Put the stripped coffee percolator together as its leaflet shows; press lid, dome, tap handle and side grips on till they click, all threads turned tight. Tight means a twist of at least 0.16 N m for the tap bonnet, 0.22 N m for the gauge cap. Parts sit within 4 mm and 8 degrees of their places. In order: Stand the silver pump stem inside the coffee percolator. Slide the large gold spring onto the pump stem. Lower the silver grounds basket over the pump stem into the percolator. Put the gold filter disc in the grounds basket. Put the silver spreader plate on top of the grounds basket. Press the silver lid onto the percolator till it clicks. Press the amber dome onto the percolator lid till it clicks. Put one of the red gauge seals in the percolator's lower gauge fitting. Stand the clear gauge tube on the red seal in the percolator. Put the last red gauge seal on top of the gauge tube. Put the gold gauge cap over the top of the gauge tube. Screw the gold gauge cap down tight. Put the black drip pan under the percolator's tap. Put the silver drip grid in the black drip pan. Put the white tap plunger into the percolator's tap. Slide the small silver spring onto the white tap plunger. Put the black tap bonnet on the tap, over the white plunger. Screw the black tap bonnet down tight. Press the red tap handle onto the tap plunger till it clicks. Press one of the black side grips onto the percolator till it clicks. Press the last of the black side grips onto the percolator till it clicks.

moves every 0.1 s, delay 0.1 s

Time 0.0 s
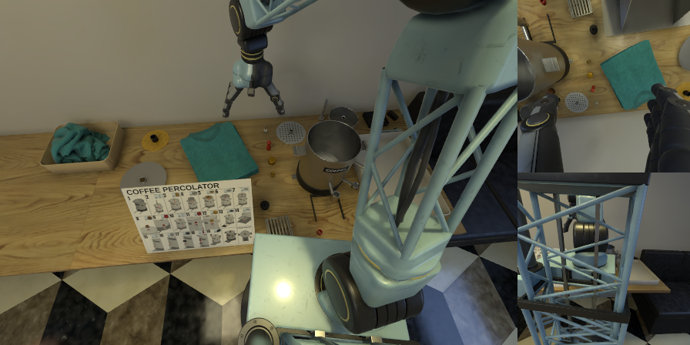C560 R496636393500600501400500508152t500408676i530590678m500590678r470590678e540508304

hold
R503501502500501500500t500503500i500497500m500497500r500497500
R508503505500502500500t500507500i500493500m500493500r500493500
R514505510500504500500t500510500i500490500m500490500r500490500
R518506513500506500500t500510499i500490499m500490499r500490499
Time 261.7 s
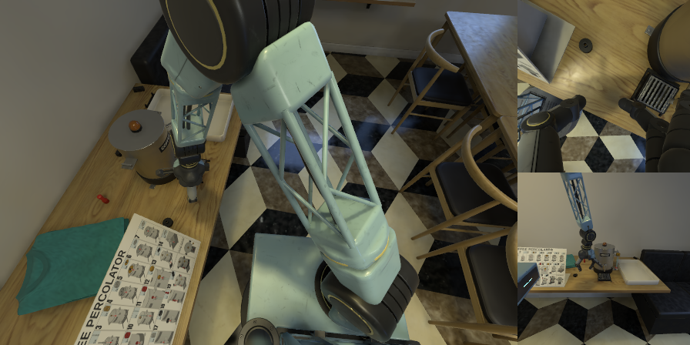C560 R434696346478597496471498596055t500458676i530625657m500536678r470625657e495527313

R478513483499484501500t500502500e489515511
R478513483499484501500i500500499m500499500
R478514483498484501500t500505499i500499500m500495499r500500499
R477514483499485501500t500503500i500505496m500501500r500505496
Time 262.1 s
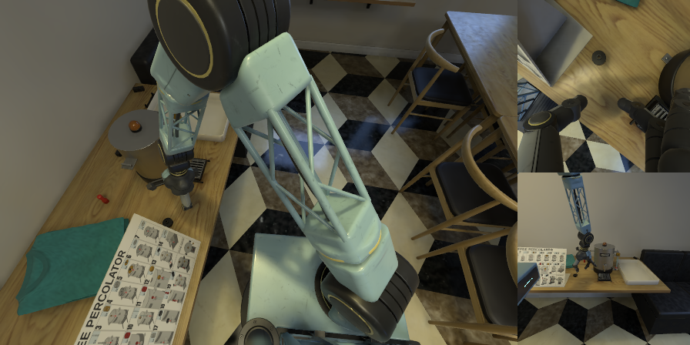C560 R425701339479597489449499586052t500459676i530620661m500534678r470619662e490533317

R477514482499486501500i500505496r500508493
R476514481499486501500i500505496
R476514481499486501500i500504496r500504496
R476515481499488500500
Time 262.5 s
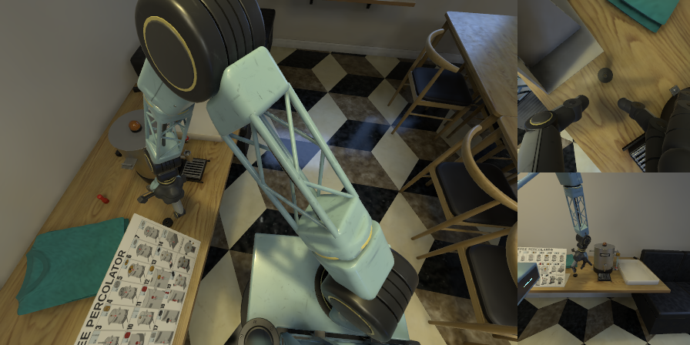C560 R415707332481597484432499574050t500462676i530623659m500535678r470625657e484540320

R479515483499490500500
R482514486499492501500i500504496
R490515493500495501500i500503497
R496513497
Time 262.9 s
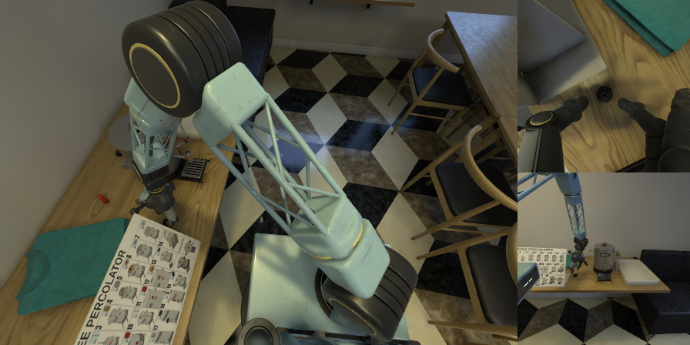C560 R407713325484597480423500564050t500462676i530621660m500535678r470625657e477547320

R500508498
R500502500i500503497
hold
R500500500i500503497
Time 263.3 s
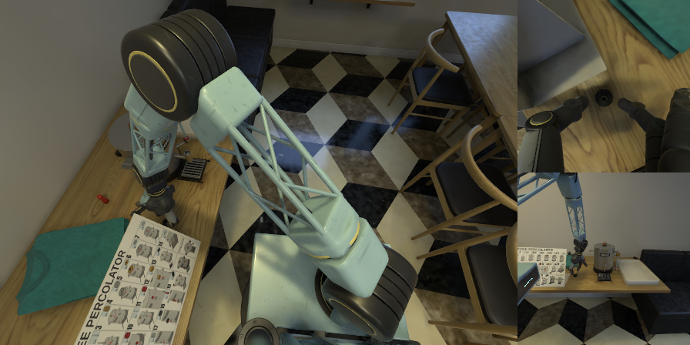C560 R406716325484597480422500563050t500462676i530619662m500535678r470625656e474550321

Ri500503497
Ri500503497
R500505500i500507494
R500515500
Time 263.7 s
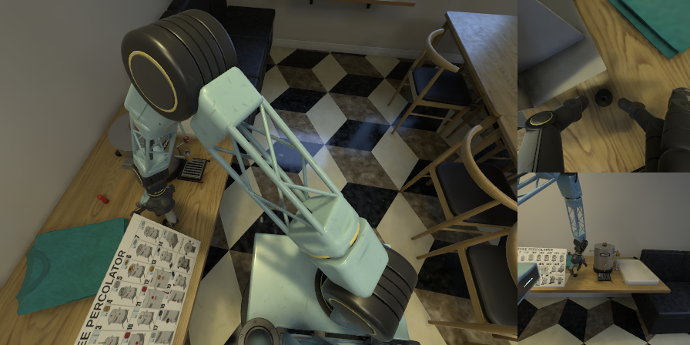C560 R406716325483597480422500563050t500462676i530617663m500535678r470625656e474550321

R500523500t500504500m500497500
R500524500t500504499i500502498m500495499r500498502
R500517500t500502500i500501499m500499500r500500501
Rt500502500m500498500
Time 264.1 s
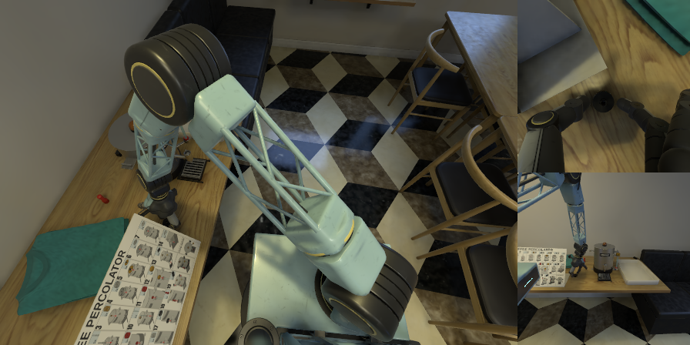C560 R406725325484597480422500563044t500465676i530624658m500532678r470624657e472555324

Rt500504499i500498502m500495499r500496503
Rt500505499i500493506m500493499r500493506
Rr500492506
Rt500506499i500492506m500496499r500495504
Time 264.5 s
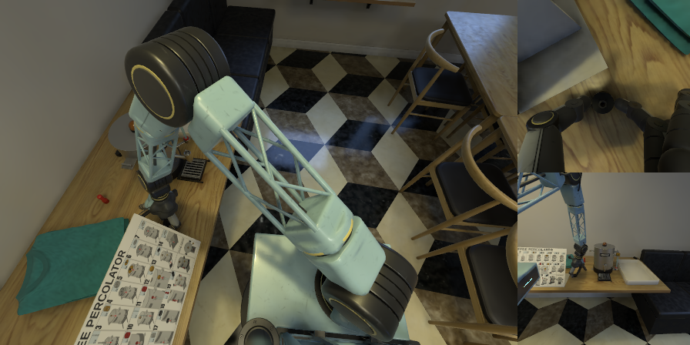C560 R406725325484597480422500563039t500466675i530621661m500528677r470617664e471557324

Ri500492506m500497499r500497502
Ri500492506
Ri500492505r500500499
Rr500502499
